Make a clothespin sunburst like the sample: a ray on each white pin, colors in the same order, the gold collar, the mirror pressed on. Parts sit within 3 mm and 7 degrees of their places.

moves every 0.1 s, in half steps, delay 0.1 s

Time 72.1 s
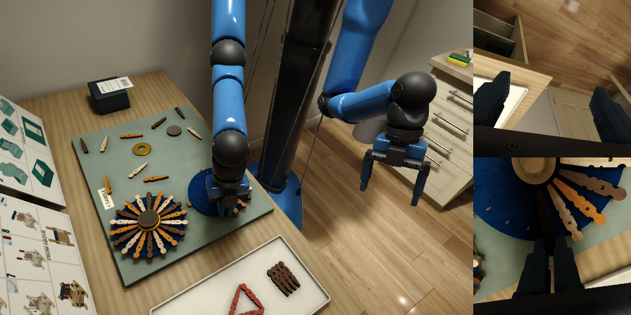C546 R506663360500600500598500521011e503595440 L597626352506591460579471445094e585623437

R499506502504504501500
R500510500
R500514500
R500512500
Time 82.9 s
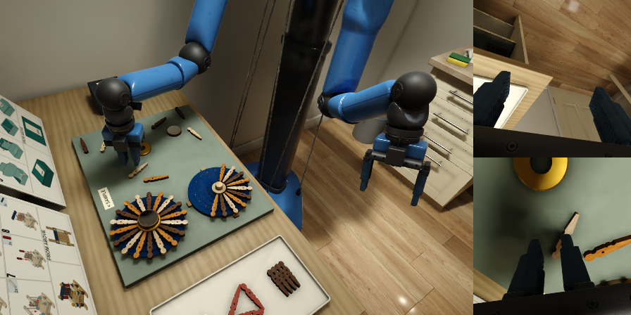C546 R434661400500600500600500500023e477612467 L597626352505591460579471445094e585623437

R416502552500494500500
R420506551500496500500
R430508544502496501500
R444510534500496503500
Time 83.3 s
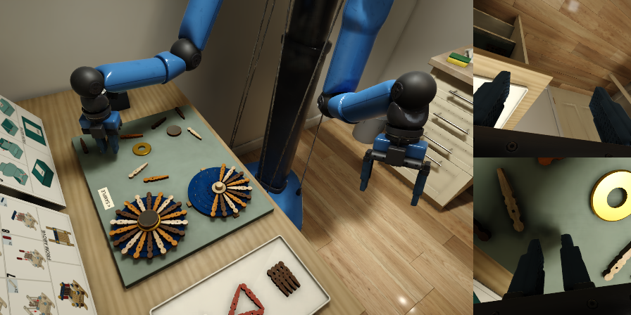C546 R416662412501600500600499505023e470611471 L597626352505591460579471445094e585623437

R460512524499496502500
R477512515
R492508506
R497504503502500501500
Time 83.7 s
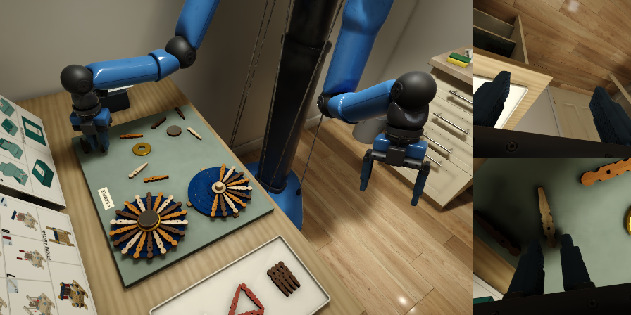C546 R409665416500600499600500507023e466610472 L597626352506591460579471445094e585623437

hold
hold
R501508498
R501518498
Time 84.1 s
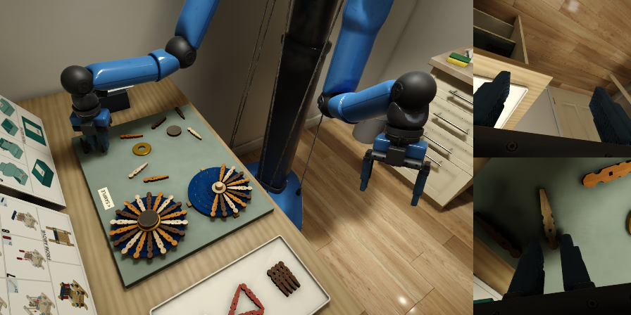C546 R408665416500600500600500507023e466610472 L597626352506591460579471445094e585623437

R503518500
R502512501
hold
hold
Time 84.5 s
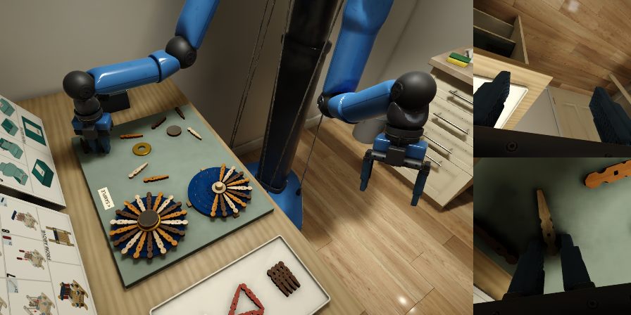C546 R409669416500600500600500507023e466610472 L597626352506591460579471445094e585623437

R500500500500500500477
hold
hold
hold
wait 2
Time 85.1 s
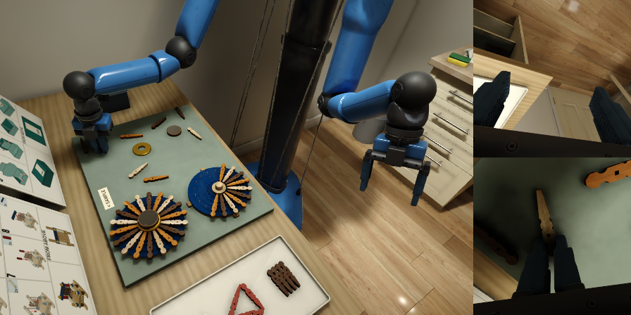C546 R409669416500600500600500507011e466610472 L597626352506591460579471445094e585623437

R500496500
R503486500
R508474496
R531468481500502500500
R557468462500504500500
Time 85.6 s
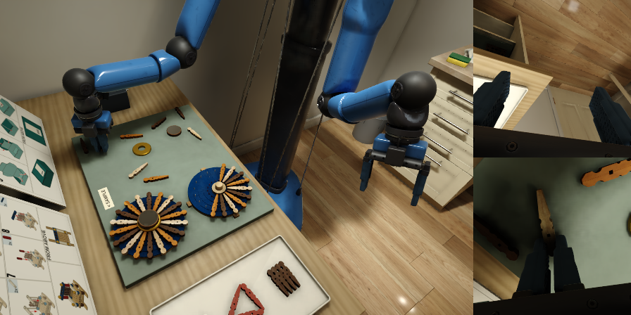C546 R409666416500600500600500507011e466610472 L597626352506591460579471445094e585623437

R576476451500508500500
R584486445500512500500
R588494443498514499500
R588498443500516497500
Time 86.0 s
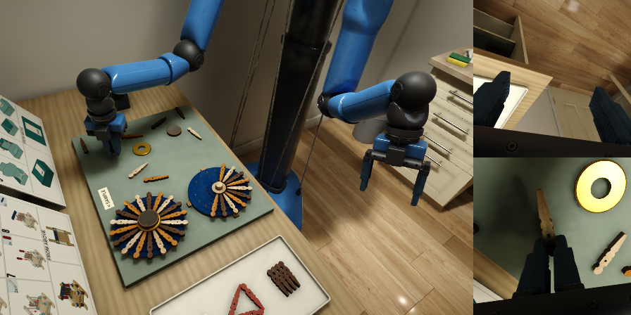C546 R425661406499600500600501501011e473611469 L597626352506591460579471445094e585623437

R587500445501518498500
R587500445500518500500
R588500443498518499500
R588498443498520499500
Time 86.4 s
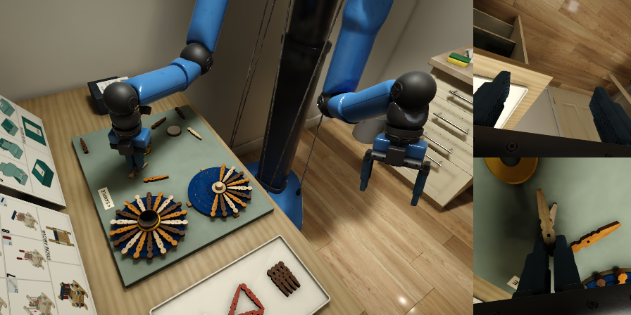C546 R444661393499600501599501488011e480611464 L596626352506591460579471445094e585623437

R588498443498520499500
R588500443500518500500
R587500442500518500500
R585500443498518499500
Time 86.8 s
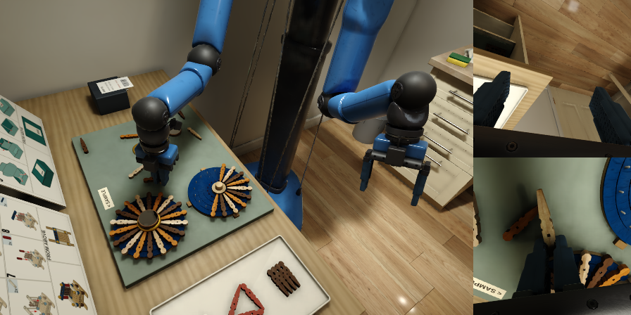C546 R464660380500600500596500473011e486608457 L597626352506591460579471445094e585623437

R583500446498518499500
R580500449498518499500
R567500457500516500500
R551502467500512500500
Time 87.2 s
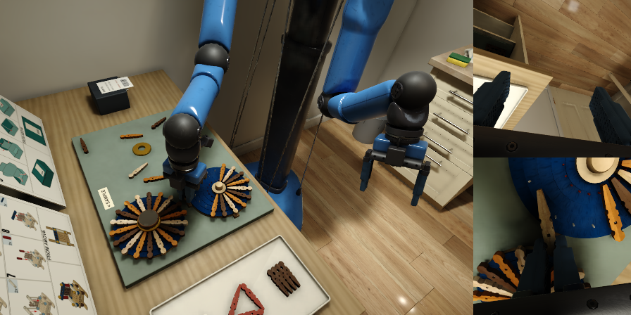C546 R483661368500600500592500460011e492602447 L597626352506591460579471445094e585623437

R533502478498508499500
R520502488498504499500
R509504495
R503504500
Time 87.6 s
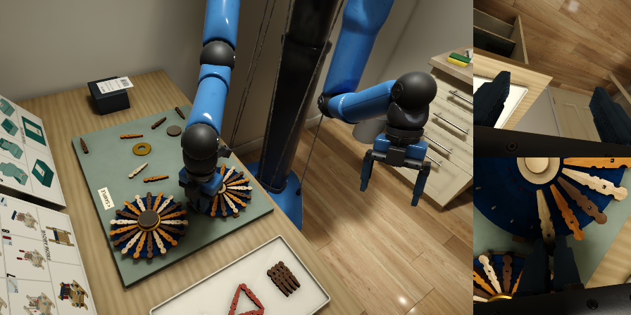C546 R491661363500600500589500454011e496598442 L597626352506591460579471445094e585623437

R500504500
hold
hold
hold
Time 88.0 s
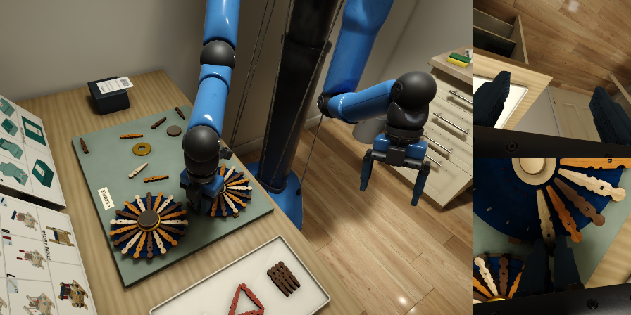C546 R491662362500600500589500454011e496598442 L597626352506591460579471445094e585623437

R499504502
R499506502500502500500
R500508500
R500510500
